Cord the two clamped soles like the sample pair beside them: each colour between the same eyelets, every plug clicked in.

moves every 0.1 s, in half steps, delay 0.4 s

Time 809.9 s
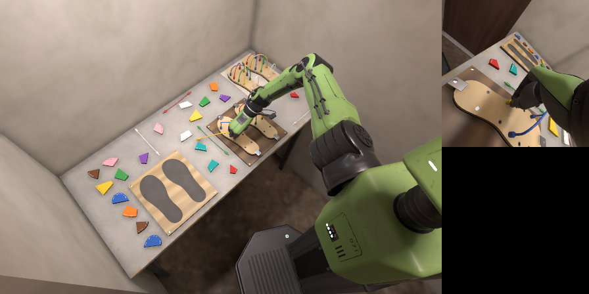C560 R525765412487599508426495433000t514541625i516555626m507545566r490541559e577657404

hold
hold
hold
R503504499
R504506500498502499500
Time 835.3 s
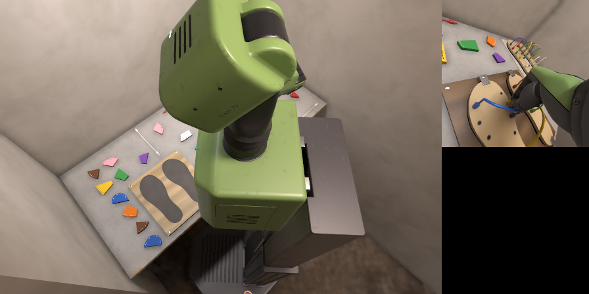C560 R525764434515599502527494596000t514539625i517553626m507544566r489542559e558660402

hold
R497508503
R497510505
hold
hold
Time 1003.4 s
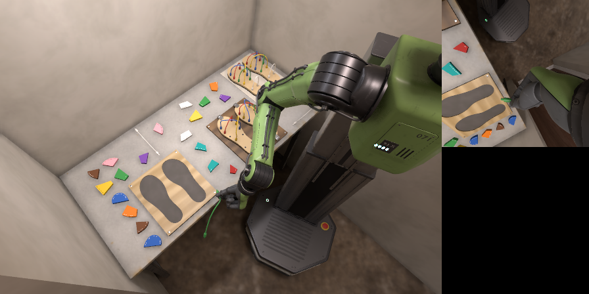C560 R505735335417552517544582462000t514540625i516554626m506544567r490541560e548681403

R485496546487536505500
R486496544487536505500
R488496541487534505500
R489496539485534504500
R489494534485532504500
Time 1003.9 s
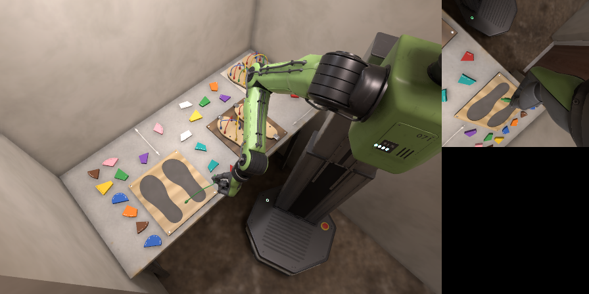C560 R501734349424552538524578442000t514540625i516554626m506544567r490541560e538669412

R490494531483532503500
R492494527483532503500
R495496526484532501500
R496496522484530501500
R497496521482530501500
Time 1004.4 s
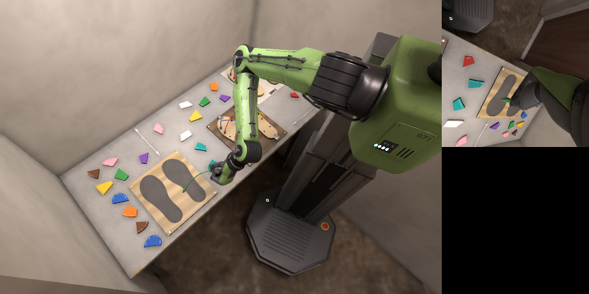C560 R499733360436556552502569428000t515540625i516554626m506544567r490541560e527655416

R499496517482530501500
R500498515483530499500
R500498513483530499500
R500498515485532500500
R497498516489534504500
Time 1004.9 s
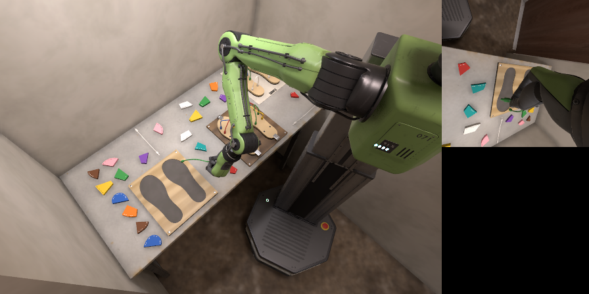C560 R498732366451564559480557420000t514540625i516554626m506544567r490541560e516643415

R493498519493536510500
R494498522495536511500
R495496520495536511500
R493496519494536513500
R494496517494536513500
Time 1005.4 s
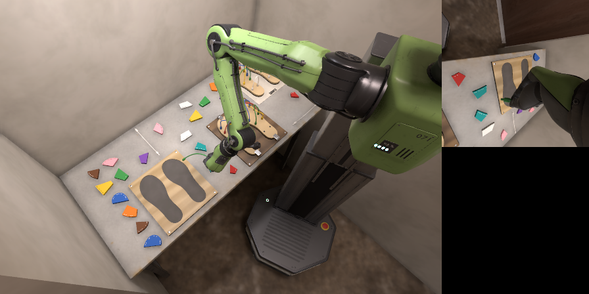C560 R498732370468571563455547424000t515540625i516554626m506544567r490541560e510637412

R496496518496534514500
R498496519496534514500
R498496519493534515500
R498496519493534515500
R498496519495534515500
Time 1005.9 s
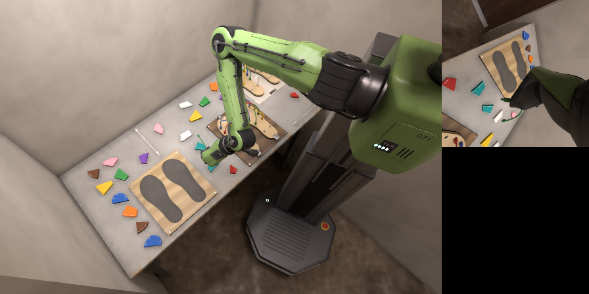C560 R497732376481571568428537441000t514540625i516554626m506544567r490541560e514640414

R498496519495534515500
R501494518494532517500
R501494518494532517500
R501494516494532517500
R503496517494532517500
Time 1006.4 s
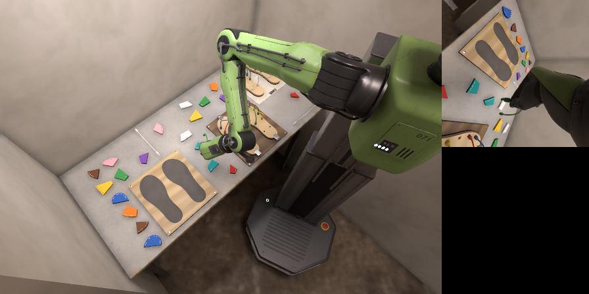C560 R497731381493573568409523466000t514540625i516554626m506544567r490541560e517643416

R505494518493532519500
R504494515496528518500
hold
hold
hold
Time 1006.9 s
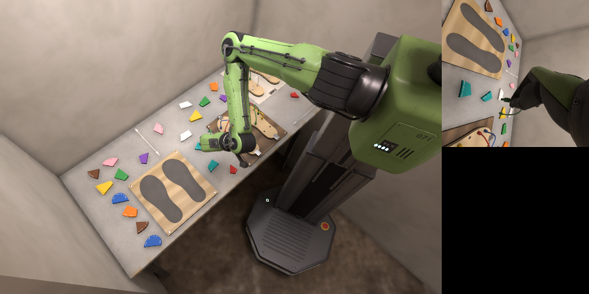C560 R498730386501577564400506494000t514540625i516554626m506544567r490541560e521647417

R500500500500500500500
R501500503499502502500
R506500516501512507500
R514498531503524512500
R526500543505532513500
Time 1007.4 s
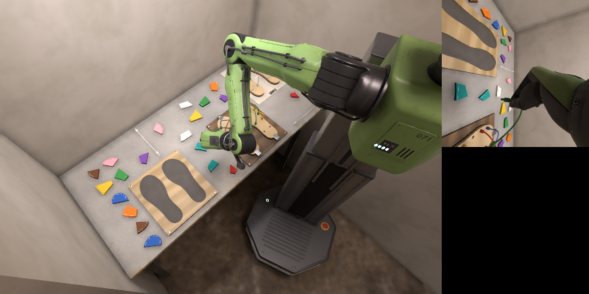C560 R498729387502578563400502501000t514540625i516554626m506544567r490541560e522648417

R534500551507534514500
R534500546508530512500
R529500538507524508500
R521500525506516505500
R515500516505510504500
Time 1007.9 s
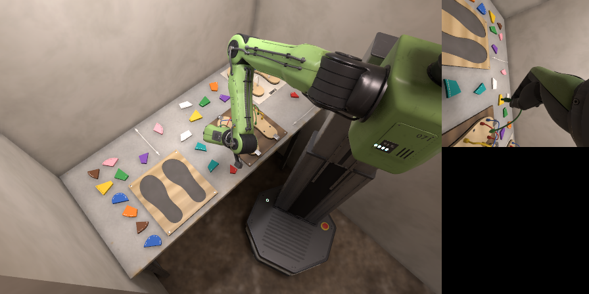C560 R503729395509576564403492523000t514540625i516554626m506544567r490541560e527650419

R507498508504506502500
R505500504
R502500501
hold
hold
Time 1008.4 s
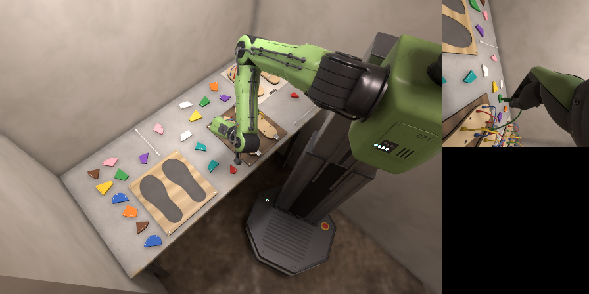C560 R509729402514574566408485535000t514540625i516554626m506544567r490541560e531653420

R500500500499500502500
R500502500500502500500
R502504501
R506510501501506498500
R510516502503510497500
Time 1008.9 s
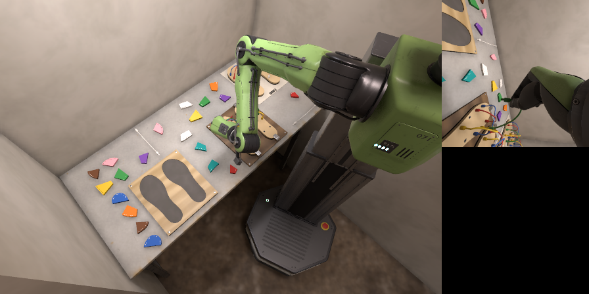C560 R509729402514574566408485536000t514540625i516554626m506544567r490541560e531653421

R514528504504514495500
R518542508507518494500
R518556513510524493500
R517564516512528492500
R516566518514528493500i501492497
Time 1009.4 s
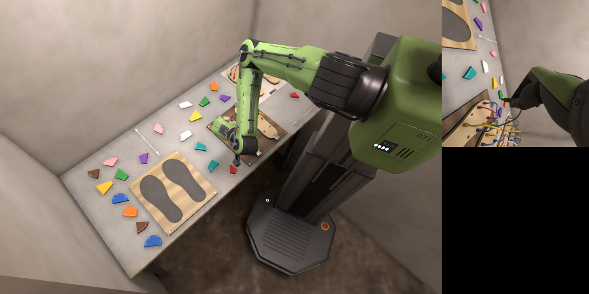C560 R511733403520572567410486542000t514540625i516554626m506544567r490541560e535658419

R513564519514528493500t501509497i502491497
R510562522514526493500t501510497i502489497m500500499r500501499
R506556525512522492500t501510496i502488496m500501498r500501498
R503548528510516492500t501511496i502487496m500500497
R498538528508512493500t501510497i501490497m500500498
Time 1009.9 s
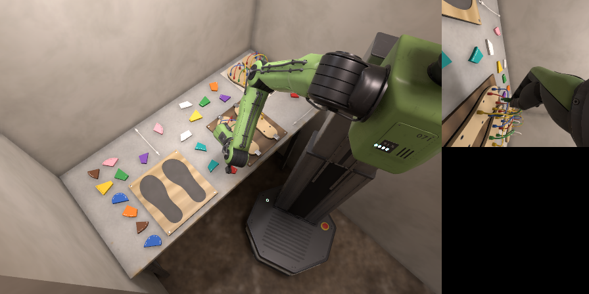C560 R516749408541562567422486561000t514541625i516554626m506544567r490541560e543674409

R499528522506510496500t501511497
R500518515503506497500m500500501r500500501
R499510511
R499504506500502500500t501509497i501492497
R501502503t501508498i501493498m500500501
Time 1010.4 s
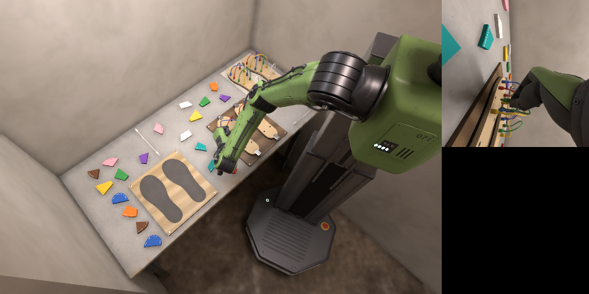C560 R517761414555552565431484571000t515540625i516552626m506544565r490542558e543683398

R500500500500500500500m500500501
Rr500499501
Rm500500501
hold
Rm500500501
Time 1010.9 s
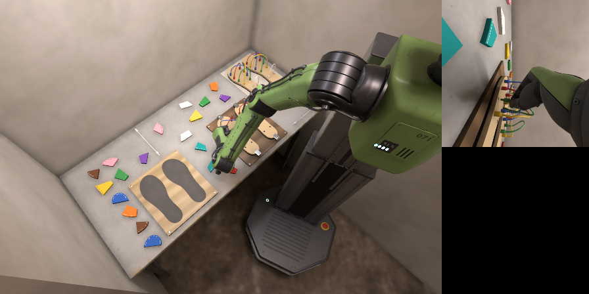C560 R517762415556551565432484572000t515540625i516553626m506544566r490542559e543683397

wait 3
R501494498499498502500
R501486494499496502500
R502478486497494503500
R503470479496492505500
R502466477493490506500
R501464478492488507500
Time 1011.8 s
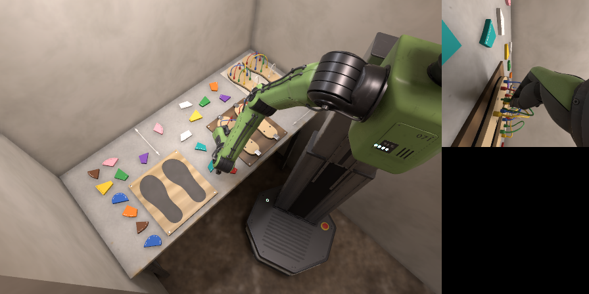C560 R517761415555552565431484571000t514541625i516553626m506544568r490541560e543682398

R500464480491488505500
R498464481491486505500
R494464484491484505500
R493462486489484504500
R493462486490484502500
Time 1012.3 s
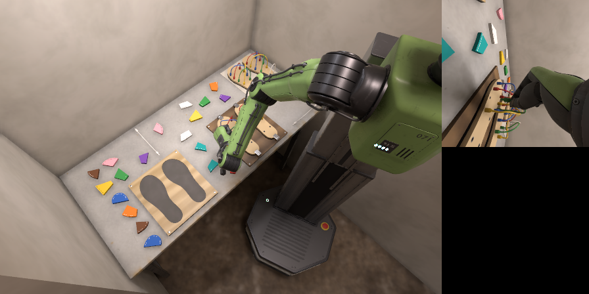C560 R517752409545559567425485565000t514541625i516553626m506544568r490541560e544677406

R495462487492484503500
R492462488492484503500
R489462490494484504500
R488464492494484504500
R488462492494484504500
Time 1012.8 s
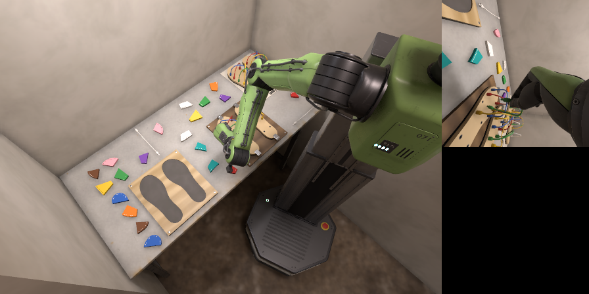C560 R515742405533566567417487554000t514541625i516553626m506544568r490541560e541668414

R485462493495484506500
R483464494495484506500
R487466494492480503500
R492466494490478502500
R496472494491482500500
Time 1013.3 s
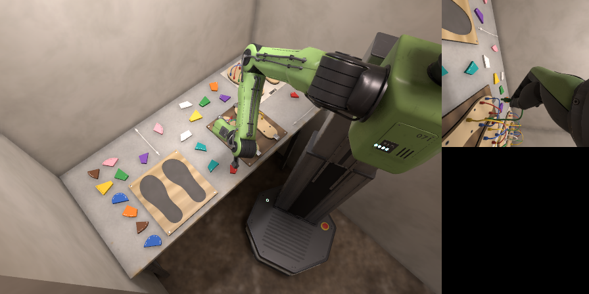C560 R511733403520572567410486541000t514541625i516553626m506544568r490541560e535657419

R501482494494486499500
R503490495496492498500
R503494497498496499500
hold
hold
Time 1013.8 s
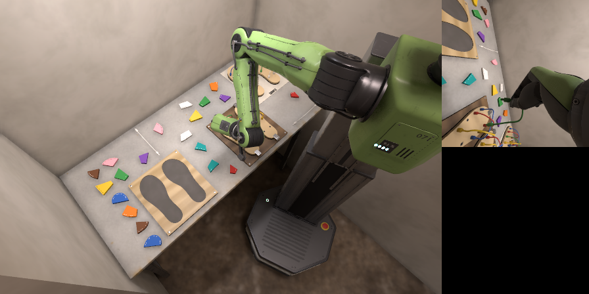C560 R508725401507577564404487526000t514541625i516553626m506544568r490541560e526644422

hold
hold
hold
hold
R503500495
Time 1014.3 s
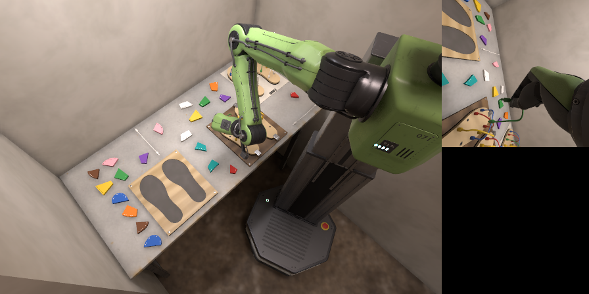C560 R509724401507577563404488525000t514541625i516553626m506544568r490541560e525643422

R504502486498502499500
R508502473496506500500
R515504463494510499500
R524508467495512497500
R534512478494514495500
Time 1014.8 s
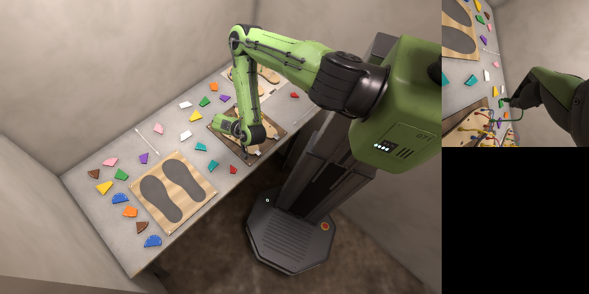C560 R509725400507578563404488526000t514541625i516553626m506544568r490541560e526644422

R541516492494516495500
R545520503494516495500
R540524514498516495500
R534528522502516496500
R525530527508516497500
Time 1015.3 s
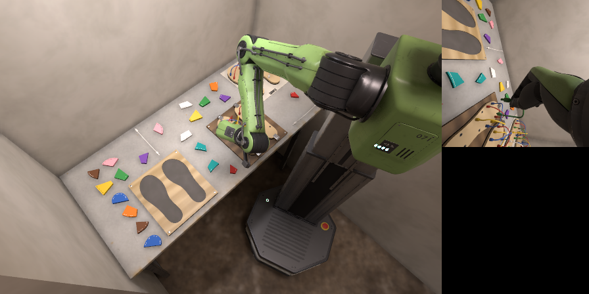C560 R517727393516581557407492537000t514541625i516553626m506544568r490541560e534654421

R518534533512516497500
R506536534515514496500
R497536534518512495500
R490534531518510495500
R490530526516508494500
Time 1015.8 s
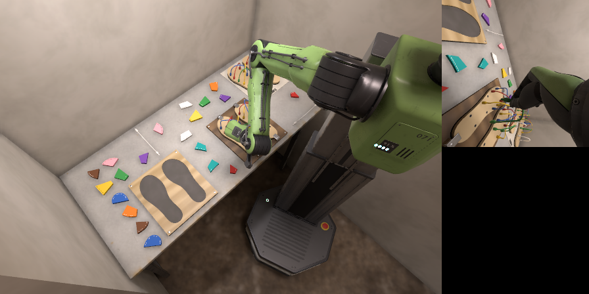C560 R525735399527578557414494550000t514541625i516553626m506544568r490541560e544660422

R492520518511506496500
R495512511505504498500
R497506505503502499500
R498504504503500499500
hold
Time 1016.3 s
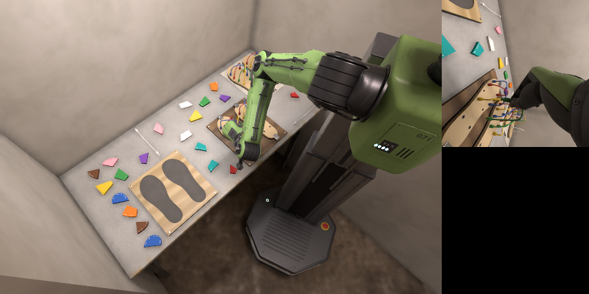C560 R524743407536568564418490557000t514541625i516553626m506544568r490541560e546667417

R500500500500500500500
hold
hold
hold
R493504506503500499500
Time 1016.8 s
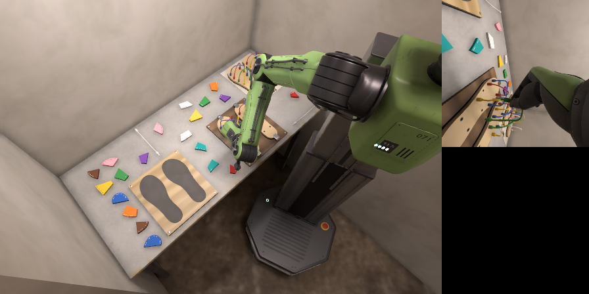C560 R523744408537566565419490557000t514541625i516553626m506544568r490541560e546668417

R487510514506502501500
R480516519509504500500
R476520524512506499500
R478528523512508499500
R483534518511512496500
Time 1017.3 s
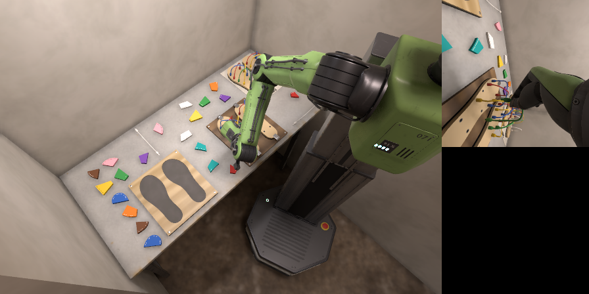C560 R522745409538565566419489557000t514541625i516553626m506544568r490541560e546668416

R489538515511514496500
R491540509509514495500t501508497
R495540506507514494500t501509497i501491497
R497538503507514494500t501510497i502490497m500500499r500501499
R500528500503512497500t501509497m500500498
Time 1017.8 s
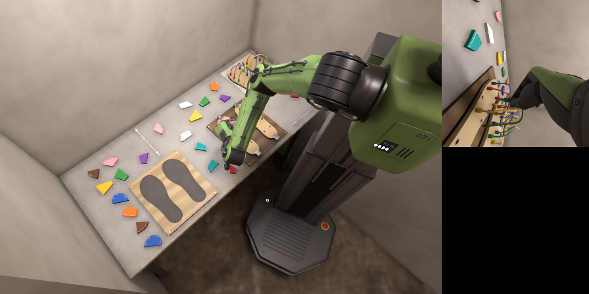C560 R517753415546557568424485563000t514541625i516553626m506544568r490541560e544675408

R501520498503508499500t501507498i501492498m500500499
R500510500501504498500
R500504500m500500501r500499501
hold
Rm500500501
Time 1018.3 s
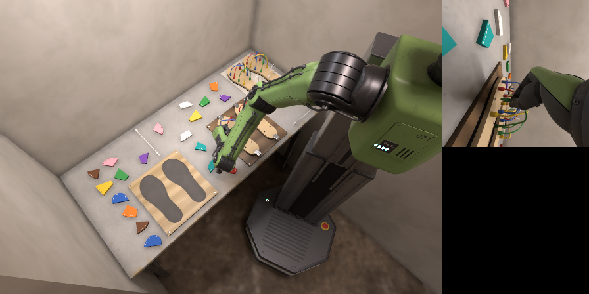C560 R517761415556551565431484571000t515540625i517553626m506544566r490542559e543683398

hold
hold
R500506500502504501500
R498512499502506501500
R498512499
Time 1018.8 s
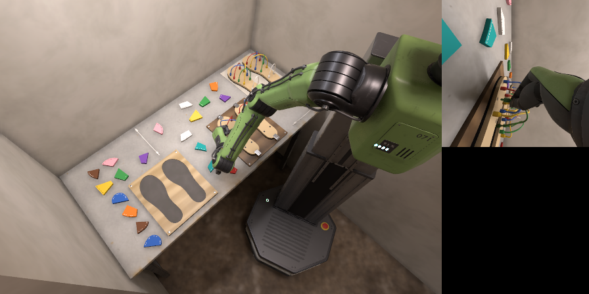C560 R517762415556551565432484571000t515540625i516553626m506544567r490541560e543683397

R500508500500502500500
R502506501
hold
R500504500t501509498
R500502500500500500500t501510497i501491497
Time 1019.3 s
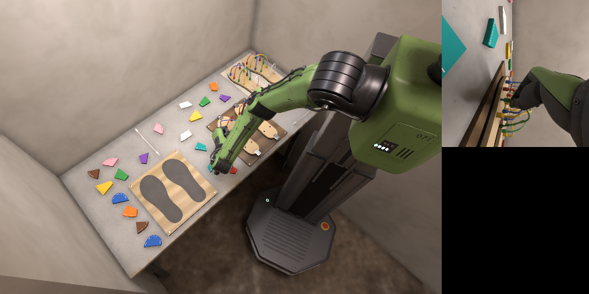C560 R517764415558550564434484573000t514540625i516553626m506544567r490541560e542685394

R500502500t501511497m500500499r500501499
Ri502490497m500500498
hold
hold
hold
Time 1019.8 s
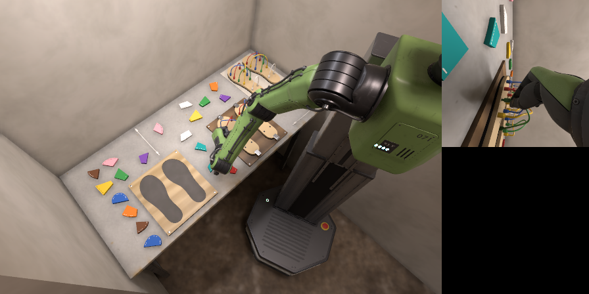C560 R517764415558550564434484574000t514540625i516553626m506544567r490541560e542685393

Rm500500501
hold
hold
hold
R502500501491492509500
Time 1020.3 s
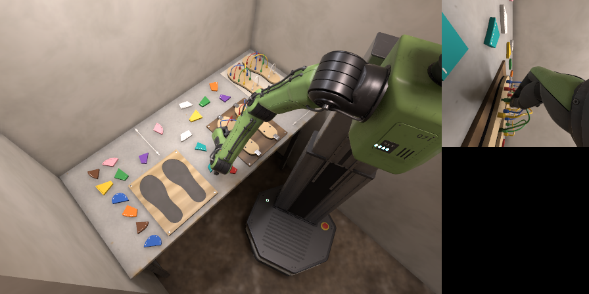C560 R517764415559550564434484574000t515541625i517553626m506544566r490542559e542685393

R504498502480484519500
R507498503474482523500
R506496505472484522500
R505496504472486522500
R504498502470488521500
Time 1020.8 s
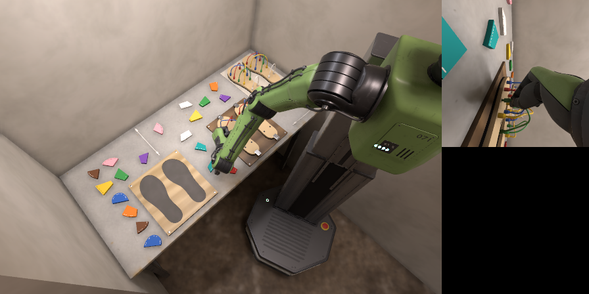C560 R517764415552558563431484571000t515541625i517553626m506544566r490542559e544682399

R504498502468492522500
R503498503468496522500
R503498503469500523500
R503498503470506521500
R503498503470510521500
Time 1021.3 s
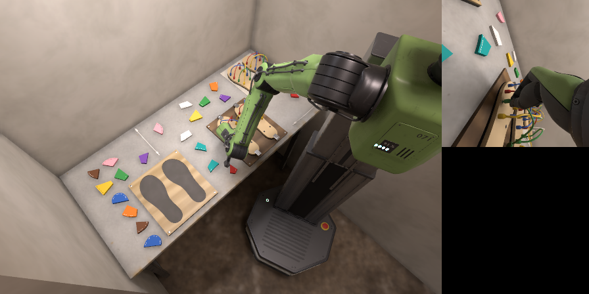C560 R517764416531581550426487566000t514541625i517553626m506544566r490542559e548670415

R504498502470514521500
R505500504473518521500
R503500503478520519500
R501502503486514511500
hold
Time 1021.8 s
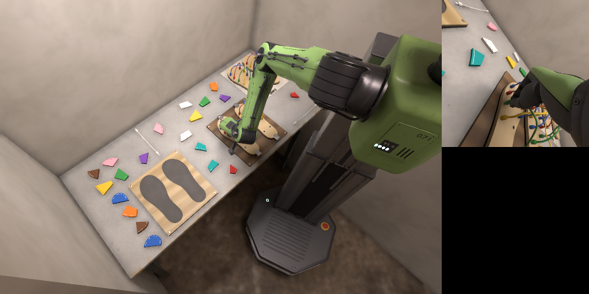C560 R518764416515596524433492574000t514541625i517553626m506544566r490542559e548659424

hold
hold
hold
R497506497
R495508496500500500500
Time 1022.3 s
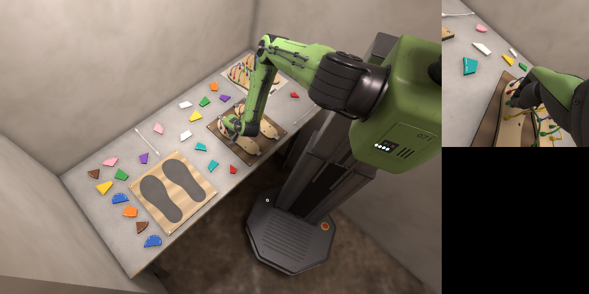C560 R518764417508599512441495581000t514541625i517554626m506544566r490542559e548656426

hold
hold
hold
hold
hold
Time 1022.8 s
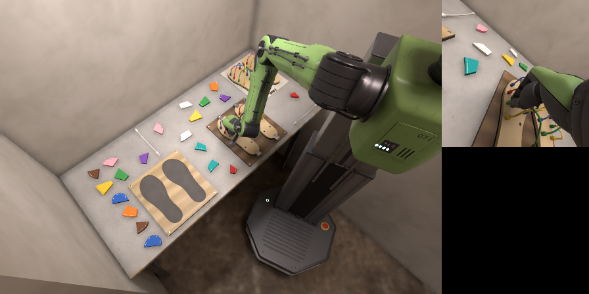C560 R518764416508599512441494581000t514541625i517554626m506544566r490542559e549657425

R496508500
R496510500
hold
R498508499500500500500
hold
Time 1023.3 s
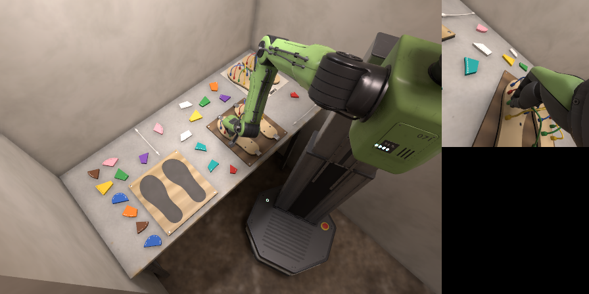C560 R518764416508599512441494581000t514540625i517554626m506544566r490542559e549657425

R496508500
hold
hold
R496510498
R495512497
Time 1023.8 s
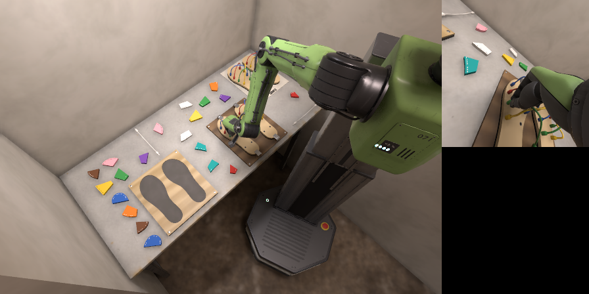C560 R518765416508599513442494581000t514540625i517554626m506544566r490542559e549657425

hold
hold
R496510500
hold
hold
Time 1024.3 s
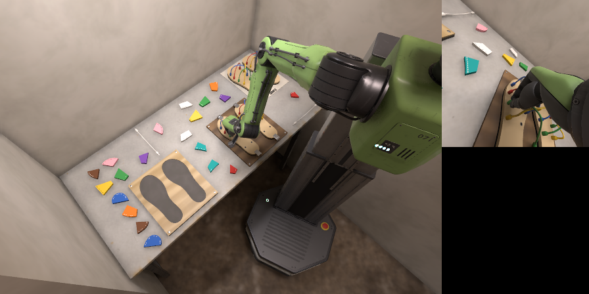C560 R518765416508599513442494581000t513540626i517554626m506544566r490542559e549657425

hold
R496512500500500500500
hold
R497512501
hold
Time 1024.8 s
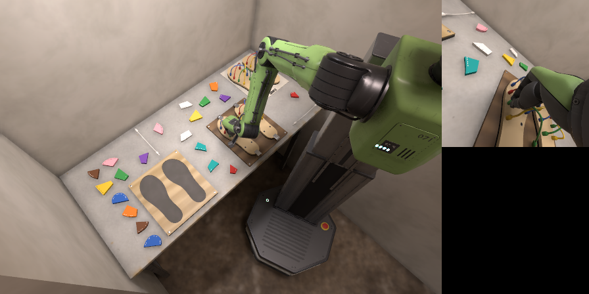C560 R518765416508599513442494581000t513540626i517554626m506544566r490542559e549657425

hold
hold
R495514502
hold
R495514502
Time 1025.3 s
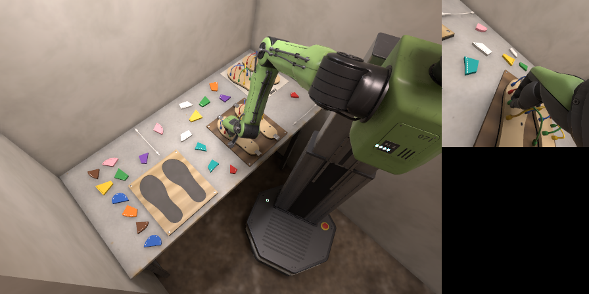C560 R518765416508599513442494581000t513540626i517554626m506544566r490542559e549658425

hold
R497510501500500500500
hold
hold
hold
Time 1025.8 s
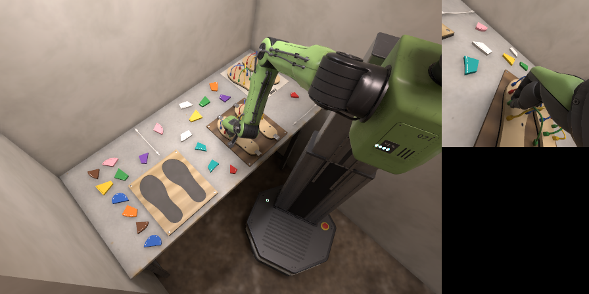C560 R518766416508599513442494581000t513540626i517554626m506544566r490542559e549658425

hold
R497504501500500500500
R497498503r500500501
R497498503t502506497i500494498m500500502r500499502
R497498503502500501500t502498498i499502499m500499505r500499505
Rt502493499i499509500m500500507r500498506
Rt502493499i498513500m500500506
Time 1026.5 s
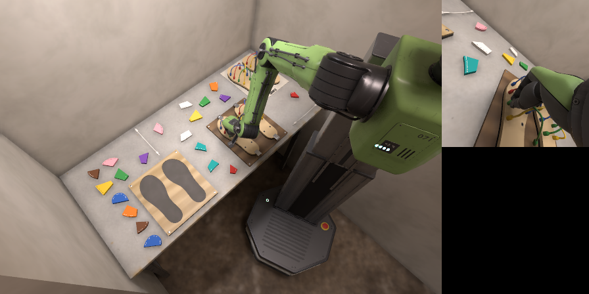C560 R518766417507599512443494582000t513540626i517554626m506544566r490542559e549658425

Rt502494499i499510498m500501505
Rt501497500i500504499
Ri500501500
hold
Rt500501500m499500500
